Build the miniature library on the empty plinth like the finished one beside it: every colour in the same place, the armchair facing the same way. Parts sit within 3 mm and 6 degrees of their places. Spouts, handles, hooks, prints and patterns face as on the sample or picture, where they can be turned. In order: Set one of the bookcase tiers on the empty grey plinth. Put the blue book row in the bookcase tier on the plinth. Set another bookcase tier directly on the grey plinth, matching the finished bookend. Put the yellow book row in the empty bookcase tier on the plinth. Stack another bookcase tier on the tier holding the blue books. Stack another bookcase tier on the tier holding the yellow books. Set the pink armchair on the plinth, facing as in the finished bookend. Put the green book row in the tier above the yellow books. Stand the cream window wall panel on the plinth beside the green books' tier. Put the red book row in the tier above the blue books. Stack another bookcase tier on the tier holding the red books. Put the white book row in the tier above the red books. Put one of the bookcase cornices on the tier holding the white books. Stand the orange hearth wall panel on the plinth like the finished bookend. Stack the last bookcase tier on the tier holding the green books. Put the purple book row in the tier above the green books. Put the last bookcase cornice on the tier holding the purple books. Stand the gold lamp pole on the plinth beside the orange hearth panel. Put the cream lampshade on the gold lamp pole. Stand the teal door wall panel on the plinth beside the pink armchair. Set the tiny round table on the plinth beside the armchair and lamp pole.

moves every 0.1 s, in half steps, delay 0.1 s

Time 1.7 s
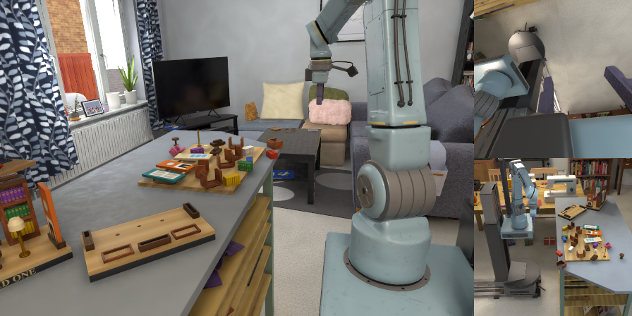C519 R561543497500600499529500596072e571469419

hold
B500500497
B500500488
B500500475
B500500462
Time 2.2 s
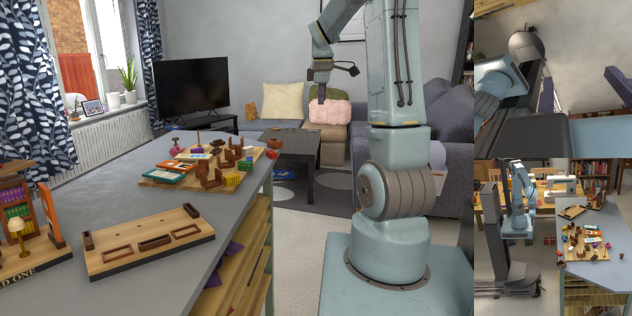C519 R565543497500600499532500595072e572469420

B500500451
B500500443
B500500435
B500500428
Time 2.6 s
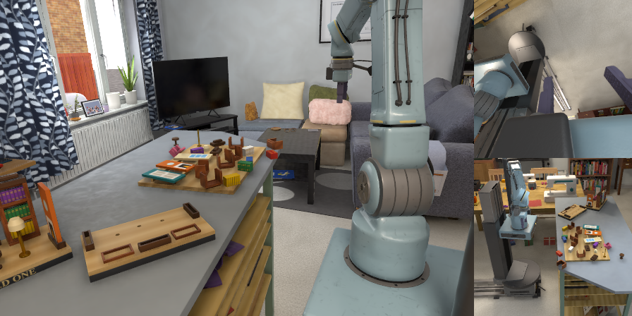C519 R581543500500600499546501589072e575469421

B500500426
B500500424
B500500423
B500500428
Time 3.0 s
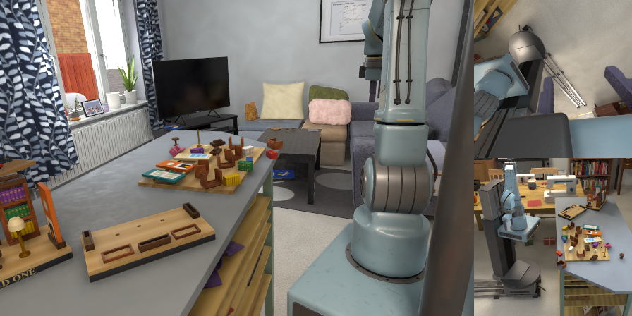C519 R606543498500600499565501576072e582469424

B500500432
B500500437
B500500445
B500500457
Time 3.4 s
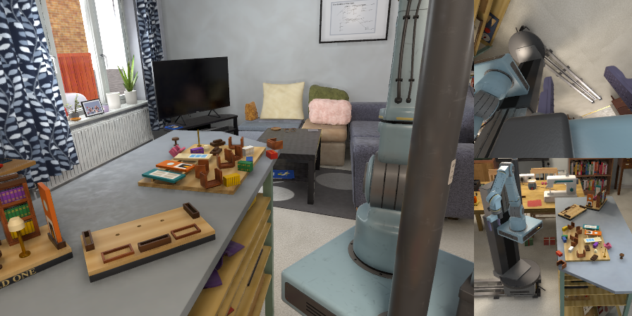C519 R629543492500600500580501560072e591469424

B500500467
B500500480
B500500492
hold
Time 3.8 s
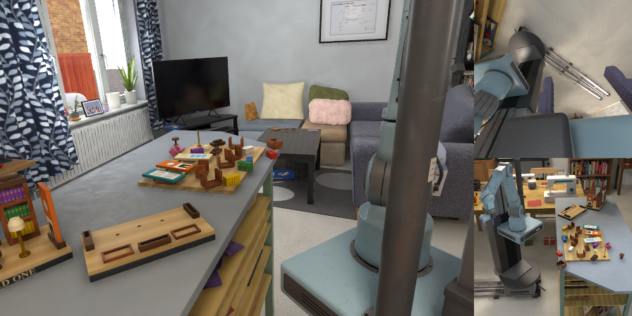C519 R636543489500600500584501555072e593469424

hold
R500496500 B500500499
R500482500e500482500
R500466500e500464500
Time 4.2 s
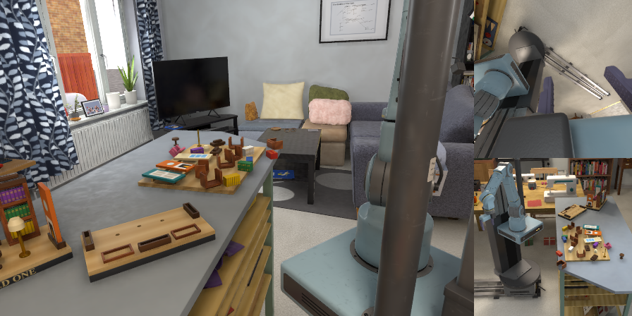C519 R635542489500600499584501555072e593468424

R500454500e500456500
R500448500e499458497
R500454500e500460500
R500460500e500460500
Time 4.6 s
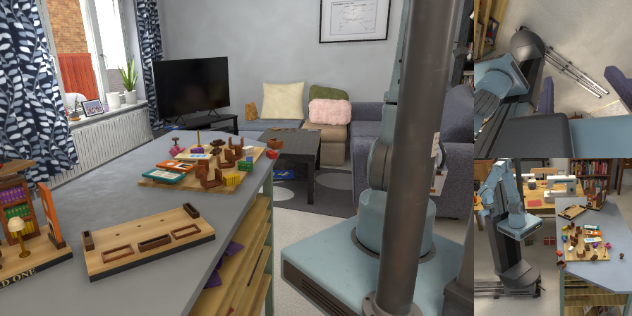C519 R636532489500600500584500555072e593461423

R500466500e501460503
R500474500e503462503
hold
hold
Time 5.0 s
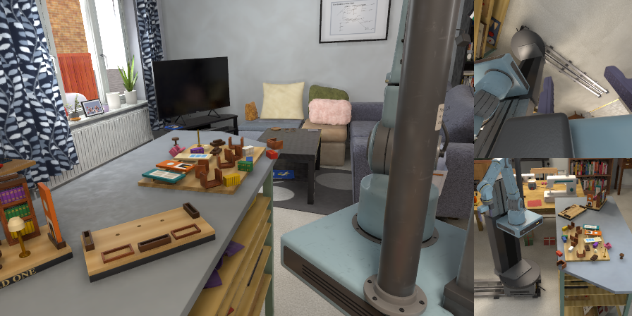C519 R636526489500600500584500555072e593451424

hold
hold
hold
R482496496
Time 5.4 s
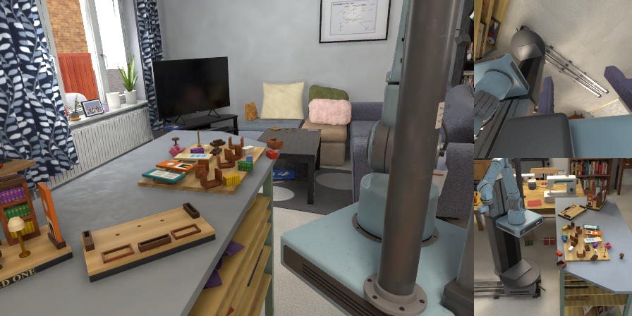C519 R636526489500600499584501555072e593452424

R462490494500500500496
R436486490
R420488489
R406492487
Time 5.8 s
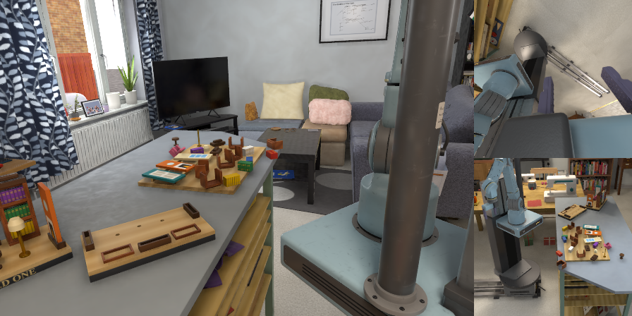C519 R625524487500600499584500555068e589450420

R395496486
R392502484
R390506484
R394510485
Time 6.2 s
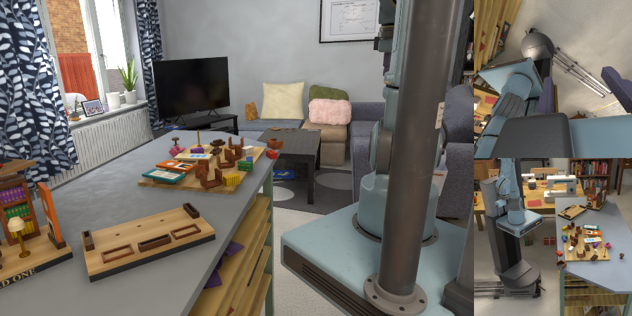C519 R600524484500600500584500555068e581449409

R392514484
R394516485500502500500
R394518485
R393522487
